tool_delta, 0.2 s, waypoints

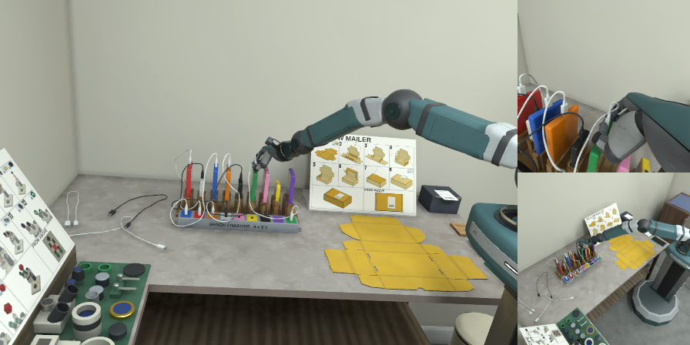R 33 538 1387, -56 83 3, -12 -11 99, 0, tips 24 45 101, 17 63 110, 7 45 63. Base. Camera 707, 4 37 93, 100 -10 0

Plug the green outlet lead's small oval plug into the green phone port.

R496496505501500500500t498516490i507470478m500500499 B500500500
